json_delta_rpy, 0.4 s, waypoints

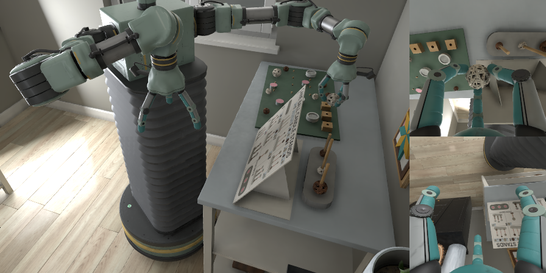R 424 -157 371, 0 0 -100, 0 100 0, 142, tips 0 -82 147, 71 41 147, -71 41 147. L 510 474 232, 0 0 -100, 90 -44 0, 42, tips 0 29 146, 24 -14 146, -26 -15 146. Base. Camera 1017 -458 857, -63 44 -65, 58 82 0

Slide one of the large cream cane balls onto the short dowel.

{"right": {"position": {"x": 0.3, "y": -0.5, "z": -0.1}, "rotation": {"roll": 0.1, "pitch": 0.0, "yaw": 0.0}}, "left": {"position": {"x": 61.8, "y": -61.3, "z": -6.9}, "rotation": {"roll": 0.0, "pitch": -0.2, "yaw": 0.0}, "grip": 0.19, "thumb": {"thumb_x": 0.0, "thumb_y": -10.1, "thumb_z": -3.5}, "index": {"index_x": -12.0, "index_y": 7.0, "index_z": -5.0}, "middle": {"middle_x": 13.0, "middle_y": 9.0, "middle_z": -6.0}}}
